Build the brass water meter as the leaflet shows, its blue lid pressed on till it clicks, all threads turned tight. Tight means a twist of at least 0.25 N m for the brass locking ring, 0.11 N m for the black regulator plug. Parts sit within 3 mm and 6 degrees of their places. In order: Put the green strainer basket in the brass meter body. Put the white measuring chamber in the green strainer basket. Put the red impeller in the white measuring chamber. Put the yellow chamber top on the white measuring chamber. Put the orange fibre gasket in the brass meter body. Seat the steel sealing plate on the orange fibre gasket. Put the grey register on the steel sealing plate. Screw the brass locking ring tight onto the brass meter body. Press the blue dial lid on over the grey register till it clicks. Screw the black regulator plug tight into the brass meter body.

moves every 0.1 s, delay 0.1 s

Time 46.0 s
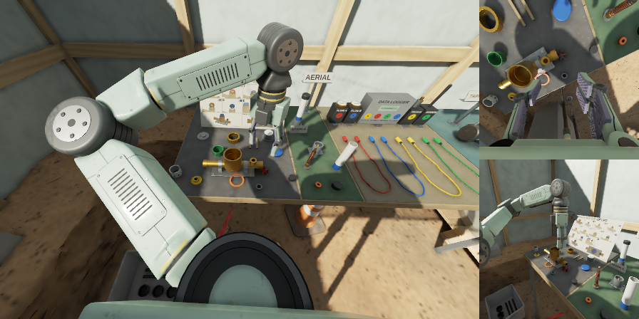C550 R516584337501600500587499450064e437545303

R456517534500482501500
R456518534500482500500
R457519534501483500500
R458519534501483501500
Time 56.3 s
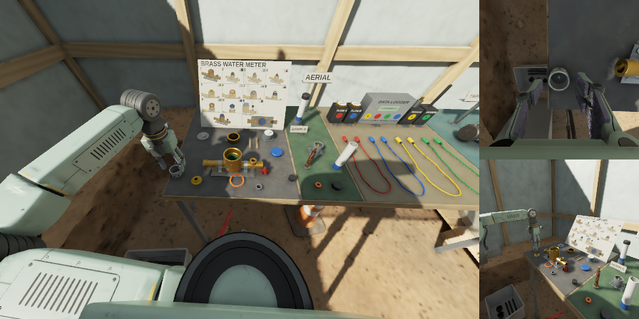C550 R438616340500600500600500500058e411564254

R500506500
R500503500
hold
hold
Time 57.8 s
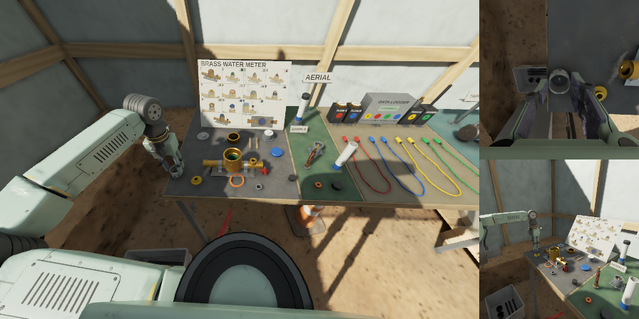C550 R438618340500600500600500500039e411565254

R517477502
R529474503
R538474504
R544475505
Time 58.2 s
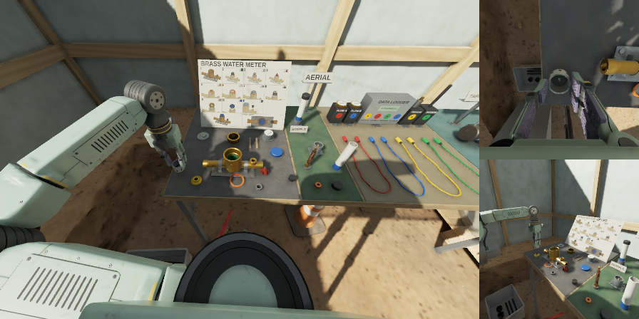C550 R446607341499600500600501500039e412558259

R548477505
R549479505
R551480506500500499500
R551482506e514486532
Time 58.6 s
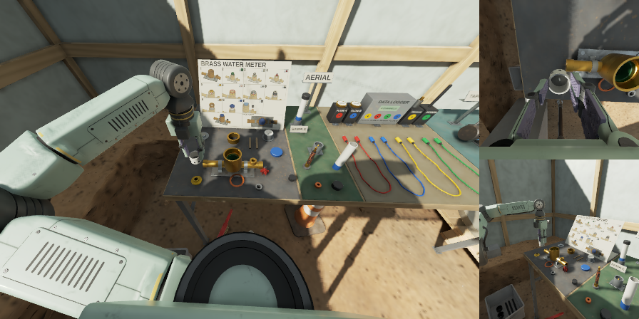C550 R465598343499600500600501500039e417550270

R550484506e516487532
R545488505e516488529
R539492504
R531496503
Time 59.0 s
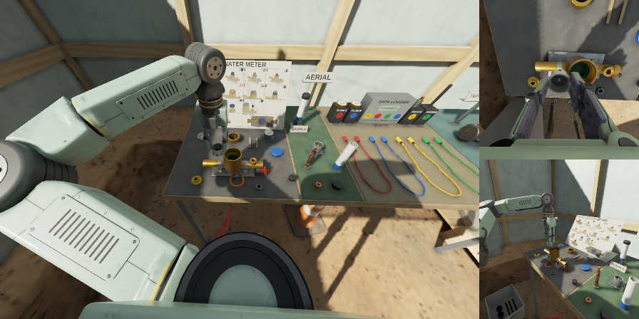C550 R483592345500600500600500500039e422546280

R524501503
R514506502
R506508501
hold
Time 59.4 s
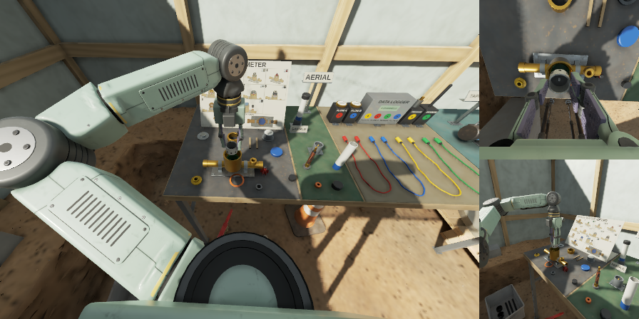C550 R493592346500600500600500500039e426544287

hold
R499500500
hold
hold
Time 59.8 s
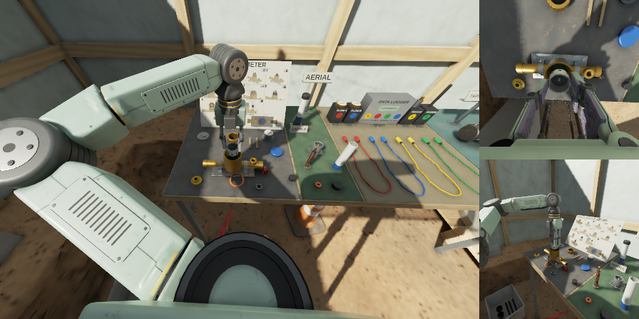C550 R493594346500600500600500500039e426545287

hold
R500504500
R500510499
R500517499
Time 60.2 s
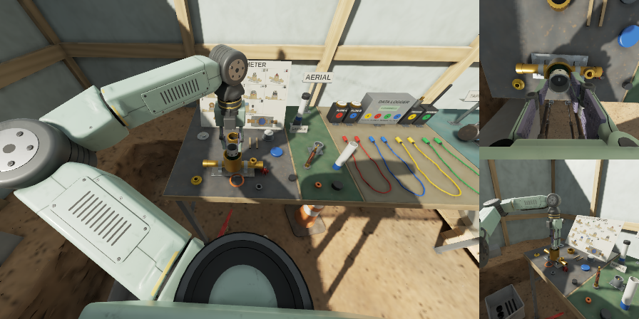C550 R493595346500600500600500500039e426545287

R500520500
R500515500
R500508500
R500503500
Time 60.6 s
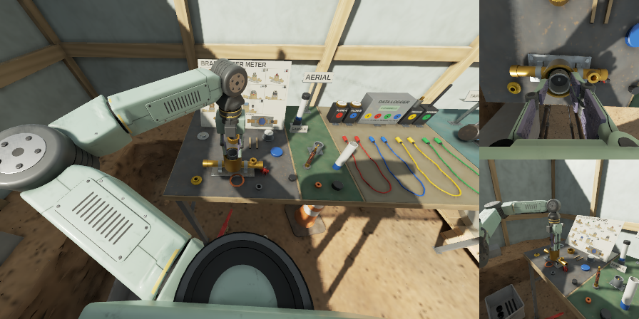C550 R493601346500600500600500500039e425548287

hold
hold
hold
R500500500500500500508
hold
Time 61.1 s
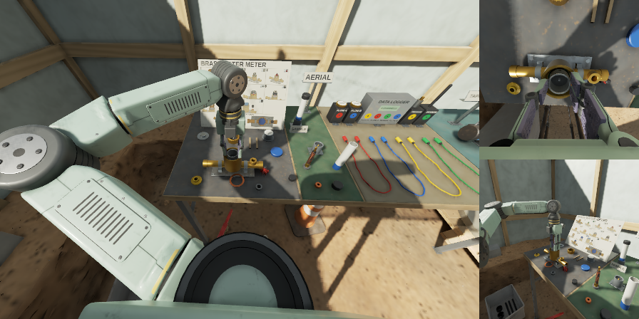C550 R493602346500600500600500500039e425548287

hold
hold
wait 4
R500498500
R500496500
